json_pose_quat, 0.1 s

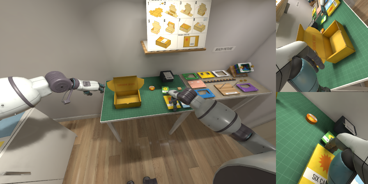R 585 -367 22, 0 -11 -99, 100 -2 0, 119, tips 21 -25 145, 30 140 148, 6 140 149. L 656 230 172, 41 10 -91, -26 96 -1, 54, tips 21 -20 153, 30 -94 155, 6 -95 155. Base. Head -9 49. Camera 166 -12 687, 65 -10 -75, -15 -99 0
{"right": {"position": [0.585, -0.367, 0.022], "rotation": [0.038, 0.713, 0.699, -0.038], "gripper": 0.119, "thumb": [0.021, -0.025, 0.145], "index": [0.030, 0.140, 0.148], "middle": [0.006, 0.140, 0.149]}, "left": {"position": [0.656, 0.230, 0.172], "rotation": [0.215, -0.130, 0.968, 0.025], "gripper": 0.054, "thumb": [0.021, -0.020, 0.153], "index": [0.030, -0.094, 0.155], "middle": [0.006, -0.095, 0.155]}, "base": [0.000, 0.000, 0.000], "head": [-0.150, 0.851]}

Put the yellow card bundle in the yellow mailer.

{"right": {"position": [0.585, -0.367, 0.023], "thumb": [0.021, -0.016, 0.151], "index": [0.030, 0.131, 0.153], "middle": [0.006, 0.134, 0.152]}, "left": {"gripper": 0.053, "thumb": [0.021, -0.021, 0.153], "index": [0.030, -0.095, 0.155], "middle": [0.006, -0.094, 0.155]}, "head": [-0.151, 0.851]}
